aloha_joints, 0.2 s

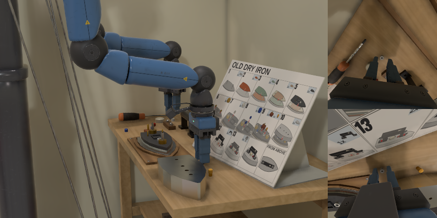R joints -1 -3 82 0 -79 0, 399 -211 821, -1 0 -100, 1 -100 0, 26. L joints 13 7 74 0 -81 -160, 458 304 841, 0 0 -100, 54 -84 0, 27. Torso joints 841. Base. Camera -77 -1615 1296, 25 94 -22, 97 -26 -3
[0.229, 0.120, 1.298, 0.000, -1.418, -2.796, 0.28, -0.015, -0.061, 1.439, 0.001, -1.384, 0.006, 0.28, 0.841, 0.000, 0.000, 0.000]

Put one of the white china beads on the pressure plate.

[0.229, 0.119, 1.299, 0.000, -1.418, -2.797, 0.28, -0.018, -0.059, 1.427, 0.001, -1.372, 0.009, 0.28, 0.841, 0.000, 0.000, 0.000]
